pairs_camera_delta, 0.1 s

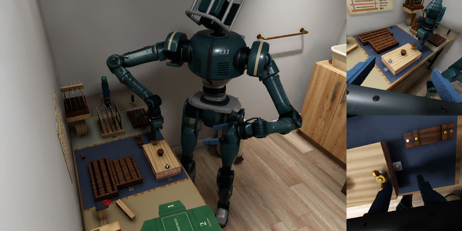R -98 108 1490, -1 84 55, -40 -50 77, 50. L 162 82 1180, -82 15 55, 44 -45 78, 110. Base. Camera 980, -1 -84 -55

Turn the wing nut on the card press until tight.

R: position x=+10 y=+9 z=-14 rotation rx=-0.3 ry=+2.3 rz=+1.1 grip=+1 | L: position x=+0 y=+0 z=+0 | base forward=+0 left=+0 turn_left=+0.0
